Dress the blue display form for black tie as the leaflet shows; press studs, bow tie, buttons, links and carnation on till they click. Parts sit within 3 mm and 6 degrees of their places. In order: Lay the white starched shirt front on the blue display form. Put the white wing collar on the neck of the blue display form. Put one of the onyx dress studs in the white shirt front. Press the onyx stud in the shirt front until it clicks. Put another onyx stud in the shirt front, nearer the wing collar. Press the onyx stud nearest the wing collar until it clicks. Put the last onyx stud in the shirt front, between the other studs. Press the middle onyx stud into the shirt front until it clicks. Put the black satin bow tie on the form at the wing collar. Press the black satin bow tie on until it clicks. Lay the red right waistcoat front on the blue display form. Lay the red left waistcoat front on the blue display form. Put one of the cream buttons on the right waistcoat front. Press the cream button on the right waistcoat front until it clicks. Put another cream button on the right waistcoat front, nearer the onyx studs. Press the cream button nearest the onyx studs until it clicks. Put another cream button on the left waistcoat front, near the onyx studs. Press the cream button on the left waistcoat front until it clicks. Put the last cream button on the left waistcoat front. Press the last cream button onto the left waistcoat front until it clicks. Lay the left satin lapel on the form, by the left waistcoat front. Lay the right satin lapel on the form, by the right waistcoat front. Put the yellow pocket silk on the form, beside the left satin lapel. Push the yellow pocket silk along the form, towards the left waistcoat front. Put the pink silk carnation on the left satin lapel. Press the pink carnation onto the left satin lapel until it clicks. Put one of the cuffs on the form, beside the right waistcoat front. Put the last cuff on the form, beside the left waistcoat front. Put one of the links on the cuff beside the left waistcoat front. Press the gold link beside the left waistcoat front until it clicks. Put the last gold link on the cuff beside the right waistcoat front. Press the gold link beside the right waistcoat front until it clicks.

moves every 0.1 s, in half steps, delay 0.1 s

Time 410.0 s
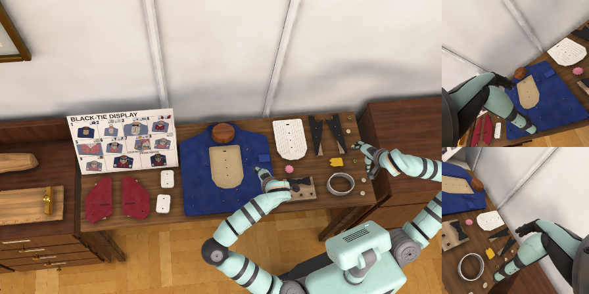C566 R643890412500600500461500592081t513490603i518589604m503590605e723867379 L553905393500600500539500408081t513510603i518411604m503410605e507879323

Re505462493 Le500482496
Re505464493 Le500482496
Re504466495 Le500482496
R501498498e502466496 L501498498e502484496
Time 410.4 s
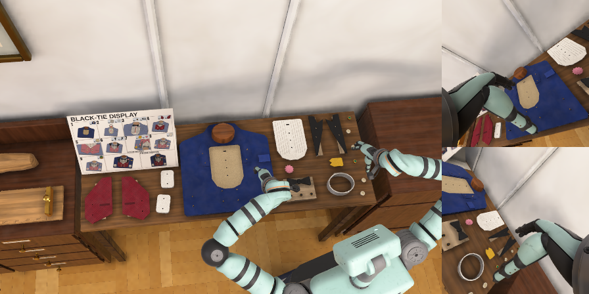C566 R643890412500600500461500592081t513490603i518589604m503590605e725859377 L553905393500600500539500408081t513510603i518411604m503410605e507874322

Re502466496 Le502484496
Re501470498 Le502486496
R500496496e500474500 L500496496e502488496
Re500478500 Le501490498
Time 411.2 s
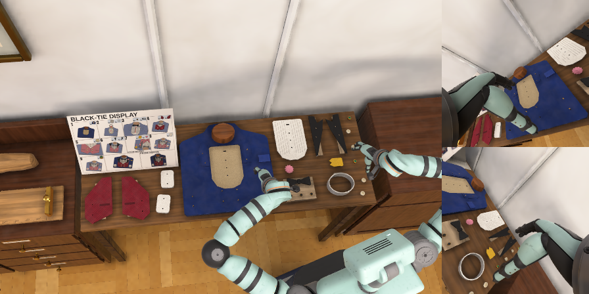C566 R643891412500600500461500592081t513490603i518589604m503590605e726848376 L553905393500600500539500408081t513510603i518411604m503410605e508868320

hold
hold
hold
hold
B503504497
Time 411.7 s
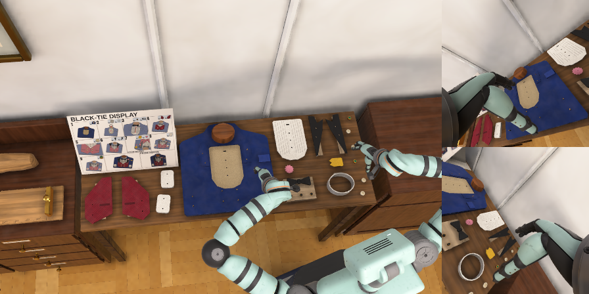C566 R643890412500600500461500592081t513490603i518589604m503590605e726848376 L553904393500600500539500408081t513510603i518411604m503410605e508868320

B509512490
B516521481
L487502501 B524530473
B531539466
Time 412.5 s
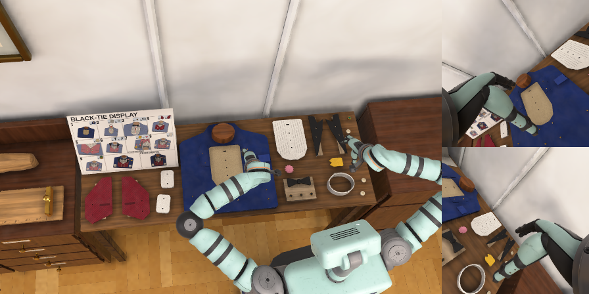C566 R630890419500600500475500597081t513490603i518589604m503590605e708848371 L539905413500600500525500403081t513510603i518411604m503410605e484868347

B535543461
B530537467
B524530473
B517521481
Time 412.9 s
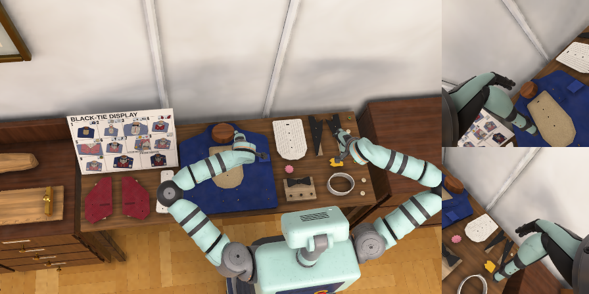C566 R622890426500600500487500599081t513490603i518589604m503590605e693848368 L530905431500600500513500401081t513510603i518411604m503410605e468868371

B508511491
hold
hold
hold
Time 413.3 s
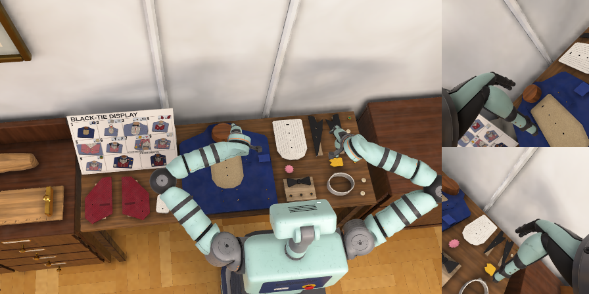C566 R620890428500600500490500600081t513490603i518589604m503590605e689848367 L528905436500600500510500400081t513510603i518411604m503410605e464868379

hold
hold
hold
hold
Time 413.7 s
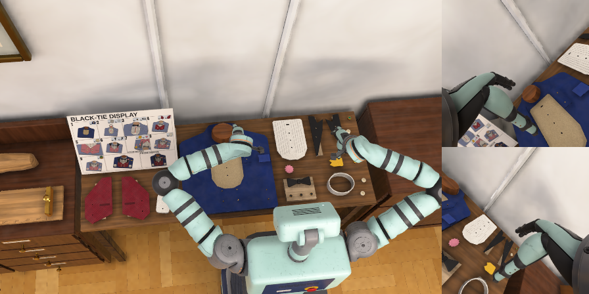C566 R621890427500600500490500600081t513490603i518589604m503590605e689848368 L530904435500600500510500400081t513510603i518411604m503410605e464868379

hold
hold
hold
Lm500501500
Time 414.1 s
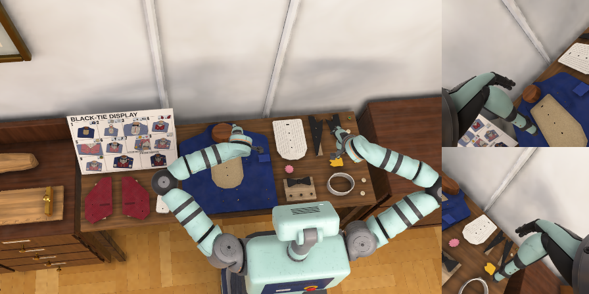C566 R621890427500600500490500600081t513490603i518589604m503590605e689848368 L529904436500600500510500400081t513510603i518411604m503410605e464868379

Li498500500m500516499
Li496500500m500537488
Li496500500m501548468
Li497500500m502537463
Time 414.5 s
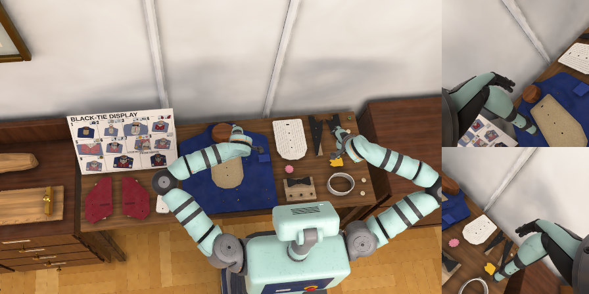C566 R621890427500600500490500600081t513490603i518589604m503590605e689848368 L529905436500600500510500400079t513510603i516411604m503427604e464868379

Lm501517472
hold
Lm500502494
Lm500501496
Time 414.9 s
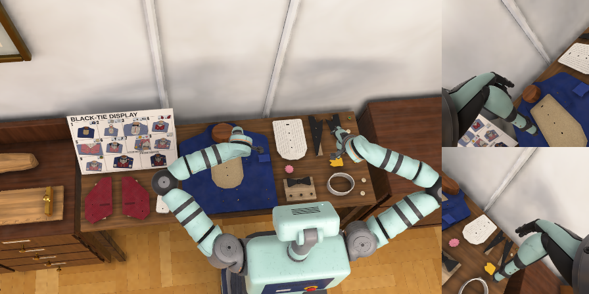C566 R621890427500600500490500600081t513490603i518589604m503590605e689848368 L529904436500600500510500400061t513511603i513411604m505463567e464868379

Rm500498500
Ri498500500m500484499
Ri496500500m500463488
Ri496500500m501453468
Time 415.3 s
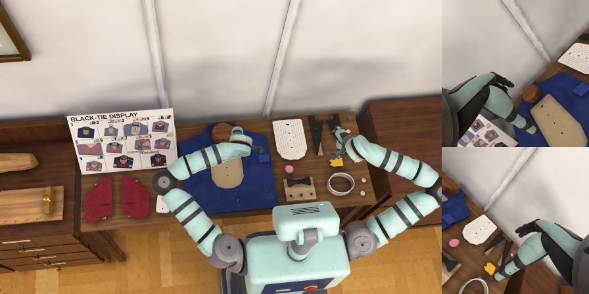C566 R621890427500600500490500600081t513490603i517589604m503586605e689848368 L529904436500600500510500400061t513511603i513411604m505464563e464868379

Ri497500500m502463463
Rm502483472
Rm501495487
Rm500498494
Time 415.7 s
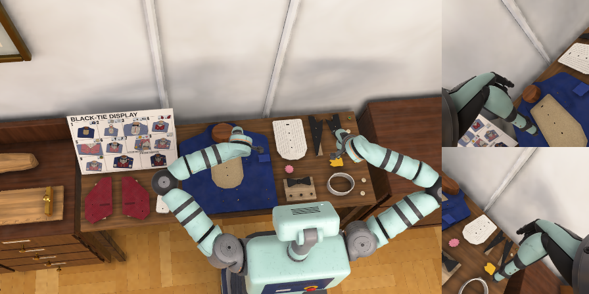C566 R621890427500600500490500600062t513490603i514589604m505539573e689848368 L529904436500600500510500400061t513511603i513411604m505464563e464868379

Rm500500496
R498498498500500502500m500500497
R491502495497502508500
R479506494492506517500
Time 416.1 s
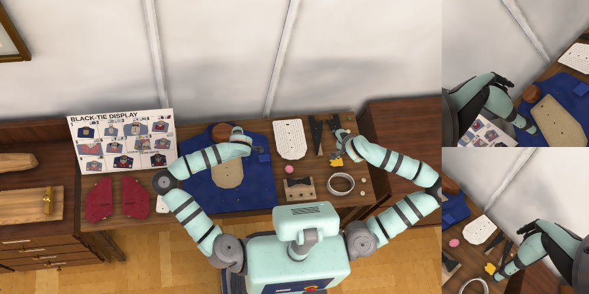C566 R621890427500600500490500600061t513489603i513589604m505536564e689848368 L529904436500600500510500400061t513511603i513411604m505464563e464868379

R465508492485510528500
R449512488477514540500
R437512485470520551500
R427506484461528562500
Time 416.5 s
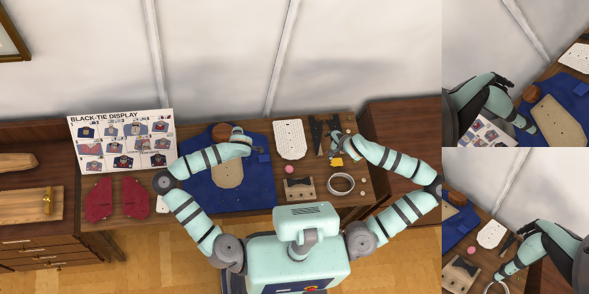C566 R612893425479597489497510599061t513489603i513589604m505536563e688849371 L529904436500600500510500400061t513511603i513411604m505464563e464868379

R417498485450536573500
R413486488439544580500
R416472499426552586500
R424458514411560593500
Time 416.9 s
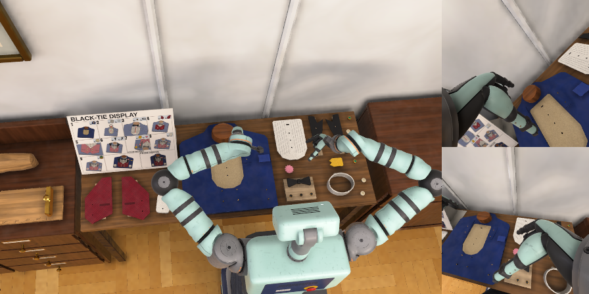C566 R593892422429564471507548587061t513489603i513589604m505536563e687854377 L529904436500600500510500400061t513511603i513411604m505464563e464868379

R438450533396568597500
R457448558384574598500
R485454581372574600500
R509462602365574606500
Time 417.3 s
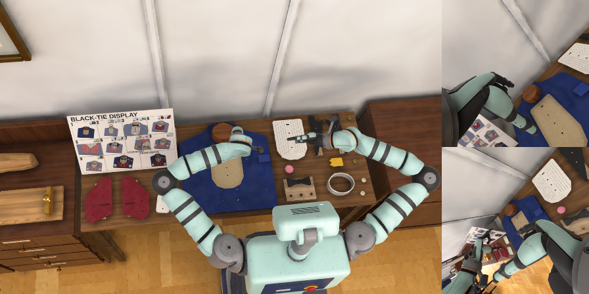C566 R578880431401485499485595529061t513489603i513589604m505536563e686864383 L529904436500600500510500400061t513511603i513411604m505464563e464868379

R531472620365572608500
R550494626365568610500
R567522622367568612500
R578554609373568610500
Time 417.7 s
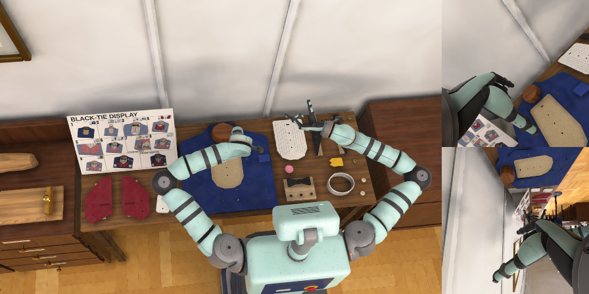C566 R585874459451463579417547471061t513489603i513589604m505536563e685877388 L529904436500600500510500400061t513511603i513411604m505464563e464868379

R583588588377566607500
R580614561382564601500
R570630536387562594500
R559634509394558585500e486564500
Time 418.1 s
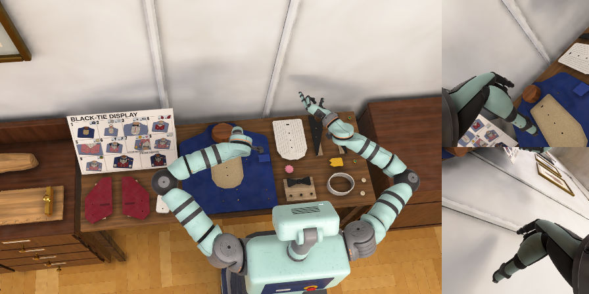C566 R604894480501537593410459517061t513489603i513589604m505536563e683894391 L529904436500600500510500400061t513511603i513411604m505464563e464868379

R548630487401556573500e489566495
R535616472410550562500e487560492
R522596462422544552500e487552492
R513576459433536541500e487542494
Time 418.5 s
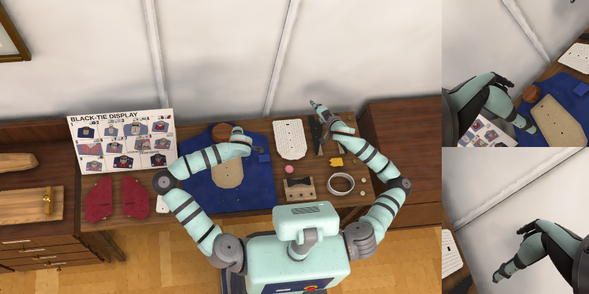C566 R615925477491590542459458581061t513489603i513589604m505536563e681908389 L529904436500600500510500400061t513511603i513411604m505464563e464868379

R506560462446528532500e489534495
R502542468457520523500e490526497
R501526474470514517500e492518499
R500512484483508508500e494510499
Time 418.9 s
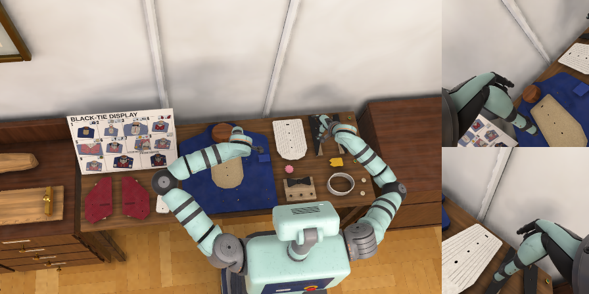C566 R616940468471596505486490599061t513489603i513589604m505536563e679916388 L529904436500600500510500400061t513511603i513411604m505464563e464868379

R499504492494504503500
hold
R500496498
hold
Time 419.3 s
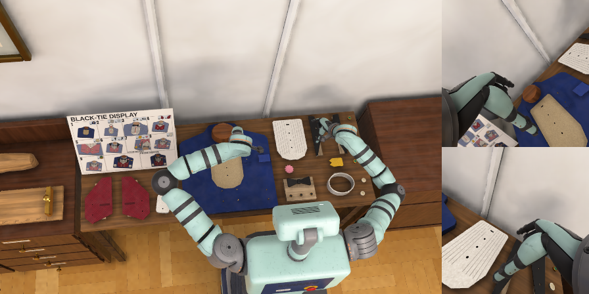C566 R616942466467594499491498600061t513489603i513589604m505536563e679917387 L529904436500600500510500400061t513511603i513411604m505464563e464868379

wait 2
R498494498
R498492496
R498494496
hold
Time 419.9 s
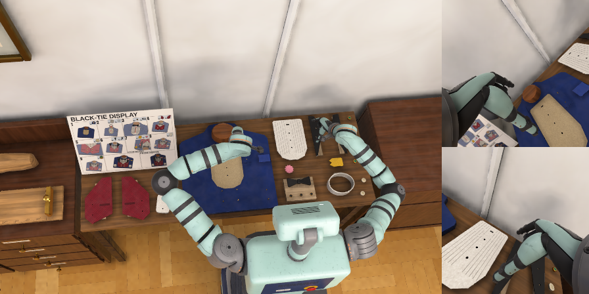C566 R616941466467594499491498600061t513489603i513589604m505536563e679917387 L529904436500600500510500400061t513511603i513411604m505464563e464868379

hold
R500510498t500501500i500499500 L508510503500500498500t500498500i500501500
R500526498t500507501i500493501 L517522508500500496500t500493501i500507501
R498542498t500511501i500488501 L527534513501500494500t500488501i500512501
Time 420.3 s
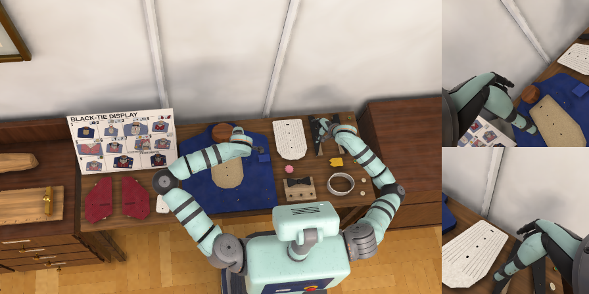C566 R616943466467594499491498600059t513490603i513588604m505536563e679917387 L530906436501600500510500400059t513509603i513412604m505464563e465869380

R500550498500498498500t500515501i500485501 L536546518503500492500t500485501i500515501
R500554498t500513500i500486500 L544556523503500490500t500487500i500514500
R498552496t500512500i500487500 L549564528503500488500t500488500i500513500
R500546496t500513500i500488500 L553572530503498488500t500487500i500512500
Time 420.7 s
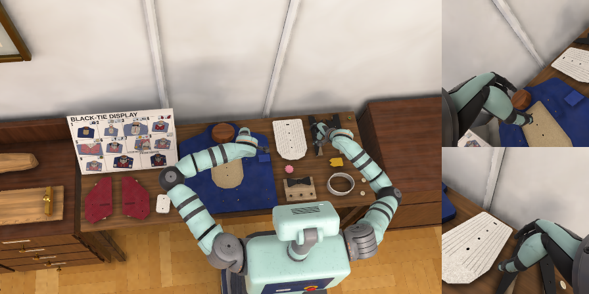C566 R616955466468595499490498599035t513506605i513571605m505536563e678923385 L539918442507600501510500400035t513494605i513429605m505464563e469876385

R500538498t500506500i500496500 L557576531503498488500t500494500i500504500m500500499
R500528498t501517498i501486498m500500498 L559576531504500486500t501484497i501515497m501500498
R500520498t500501500i500497500m500500499 L559576531504500486500t499500500i500503500m500499500
R498510498t500502500 L557574529506500487500t500498500i499501500
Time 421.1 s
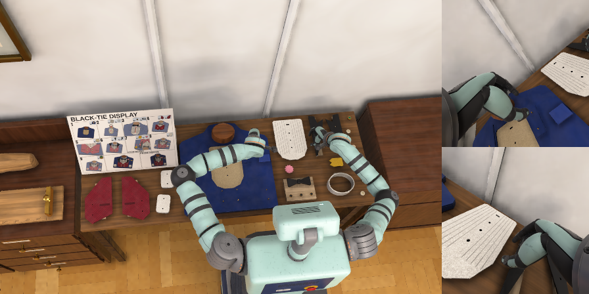C566 R616963466468595499490498599021t513516604i513562605m505536562e676927383 L551933448515599502511500401020t513484604i513438605m505464562e478889392

R498502498t500509498i500491498 L553570528506500487500t500492499i500508499m500500499
Rt499500500i499501500m500500501 L549566526503500488500t500500501i499498500m500500501
R498498496 L545560525503500490500t501492498i501508498m500500499
Rt500495501 L540552523505500491500t500505501i500494501m500500501
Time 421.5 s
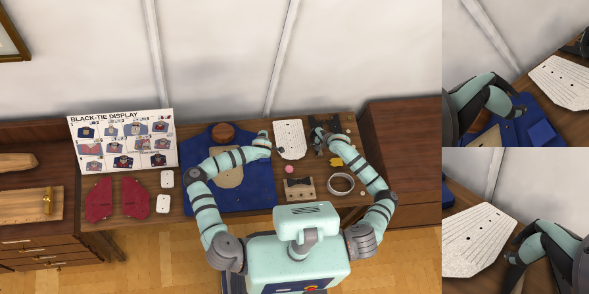C566 R616964466468595499490498599011t513523604i513555604m505536562e676928383 L564951456524597503511501401012t513478604i513444604m505464562e489902395

Ri500503501 L534546518505500491500
L528540515503498492500
L523532513503498494500
L517524510503500494500
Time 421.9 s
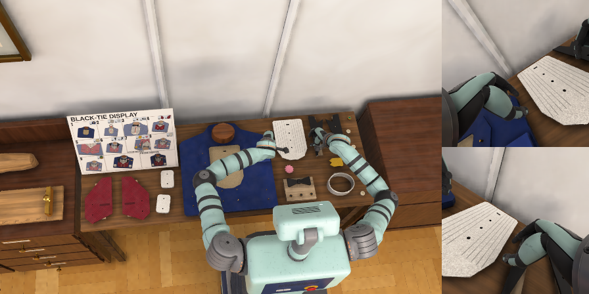C566 R616965466468595499490498599017t513519604i513560606m505536562e676928383 L572961460530595505511502401017t513481605i513440605m505464563e498910395

L511516505
L506508503
L502502500
hold
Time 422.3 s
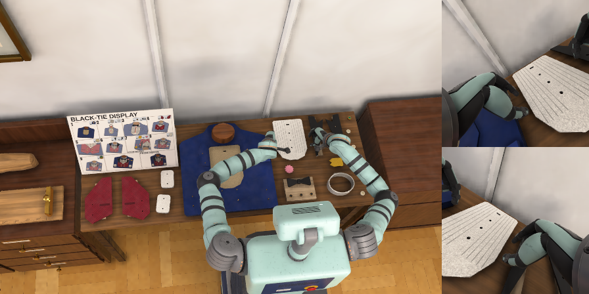C566 R616965466468595499490498599017t513519604i513560606m505536562e676928383 L575965462532595506511502401018t513482605i513440605m505464563e501913395

hold
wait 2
L498496498500500498500
L496494496
hold
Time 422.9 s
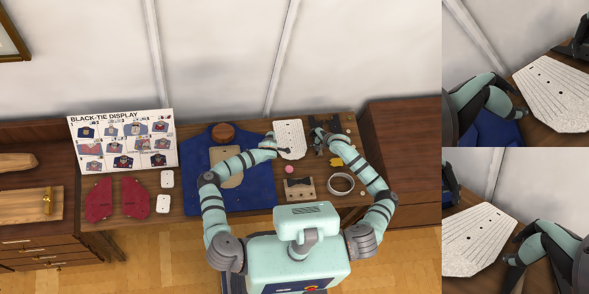C566 R616965466468595499490498599017t513519604i513560606m505536562e676928383 L575965462532595506511502401018t513482605i513440605m505464563e502913395

hold
hold
R496504498 L496504496
R496514496 L495514493
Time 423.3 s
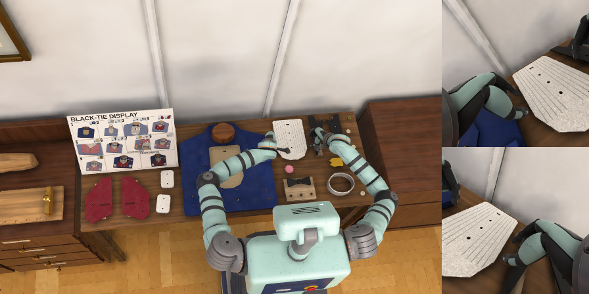C566 R616965466468595499490498599017t513519604i513560606m505536562e676928383 L575964462532594506511502401018t513482605i513440605m505464563e501913395

R496516496 L497516494502500500500
R496514498 L498516496
R498512498 L498514498
R498510498 L498510498
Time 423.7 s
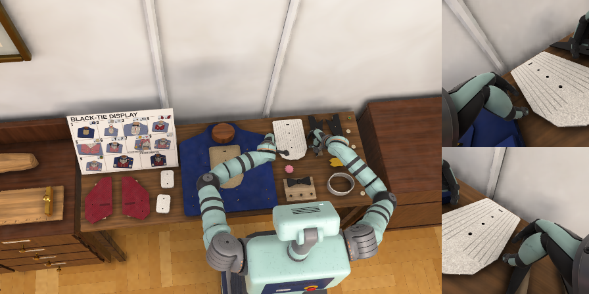C566 R615968466468595499490498599017t513519604i513560606m505536562e675930382 L575968461532594506511503401018t513482605i513440605m505464563e501915394

R494504497 L502504498
R490498497 L506500499e511494505
R490496497 L508496499
R490496497 L506496499
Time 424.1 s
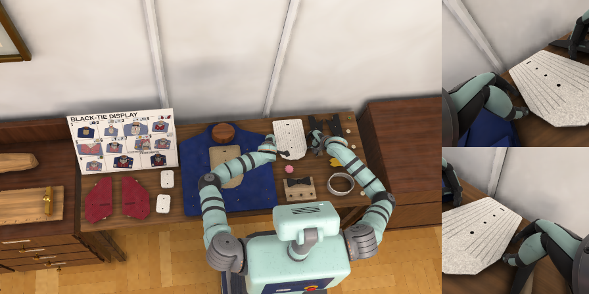C566 R615970466468595499490498599017t513519604i513560606m505536562e674931382 L575970461532594506511503401018t513482605i513440605m505464563e502916394

R490496497 L504496498
R492496497 L504496496i499500500
L504496496
L504496498500500500500
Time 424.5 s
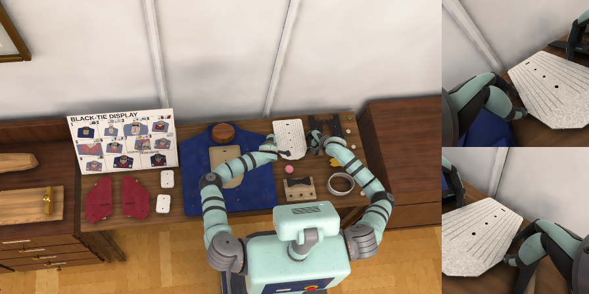C566 R613970465468595499490498599017t511519604i512560606m505536562e674931382 L577970461532595506511503401018t511482605i512440605m505464563e504916394

R494496495 L502496498t502499500
Lt503499500
R494496497t502499500
Rt503499500i501500499 L502496496t504499500
R492496497 L504494496i501500501
R492486497t503499501 L504486496
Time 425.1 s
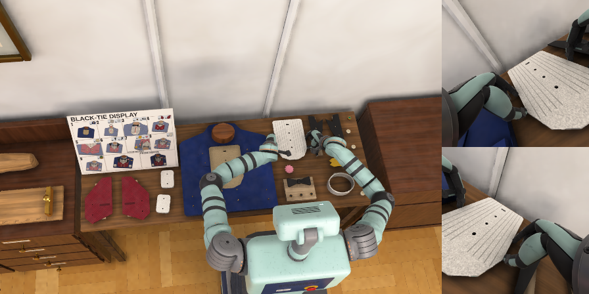C566 R613970465468595499490498600017t511519604i512560605m505536562e673931382 L577970461532595506511503401017t511482604i512440605m505464563e504915394

R492474495500500502500t503501500i501499500 L502476496t505500500
R491464495t502508499i501492499m500500499 L501466494t505500500
R485458492t502515496i502485497m500500497 L495458491
R471454487t503518495i503482495 L483454486t506500500i502501499
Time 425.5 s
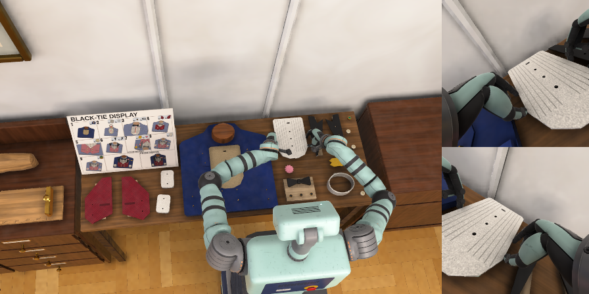C566 R613966465468595499491498600016t511520604i512560605m505536562e674930383 L576966461532595507511503401017t511481604i512439606m505464563e503914395

R460452481t503511497i502487497m500500497 L470452481
R447452474t501501500i501496499m500500497 L459452475
R435454469t500494502i500503501 L449454472
R427466466t501492503i500505502m500500497 L441466467t505498500e436478483
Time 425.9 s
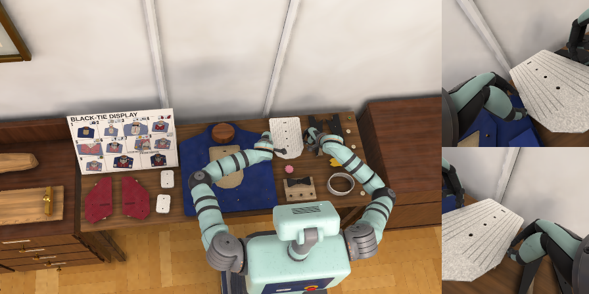C566 R605956461468595499491498600000t513532601i514550603m505536558e674927385 L568955457532595507511503401018t511482604i513440605m505464563e493910394

R422480463t501492502i500505502 L436482465t503492499i500507499m500500499e432484476
R418492461t501493502i500505502m500501499 L432492462t503485497i501513497m500500497e433492470
R418496461t501493502i500504501m500500501 L430496462t503482496i502517496e434494464
R418496461t501494501i500504500m500500502 L430498462t503487497i502512497m500500497e436492461
